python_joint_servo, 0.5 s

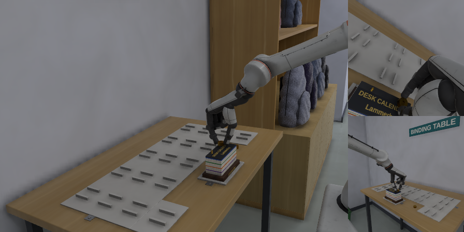R joints 3 -14 128 -17 34 4, 536 -14 100, 0 1 -100, 99 -17 0, 5, tips 16 48 176, 23 86 178, 9 64 89, -14 61 79, -31 60 72. Torso joints 376. Base. Camera 137 1026 542, 47 -83 -30, -88 -48 -5
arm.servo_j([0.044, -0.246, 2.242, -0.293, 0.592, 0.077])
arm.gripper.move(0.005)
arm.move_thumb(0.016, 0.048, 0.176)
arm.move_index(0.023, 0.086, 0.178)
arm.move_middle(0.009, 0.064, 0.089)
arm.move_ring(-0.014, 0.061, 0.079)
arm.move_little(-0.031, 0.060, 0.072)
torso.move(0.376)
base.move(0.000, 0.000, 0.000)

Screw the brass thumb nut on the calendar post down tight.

arm.servo_j([-0.064, -0.233, 2.233, -0.712, 0.732, 0.690])
arm.gripper.move(0.000)
arm.move_thumb(0.027, 0.073, 0.168)
arm.move_index(0.026, 0.063, 0.169)
arm.move_ring(-0.015, 0.061, 0.079)
arm.move_little(-0.030, 0.060, 0.072)
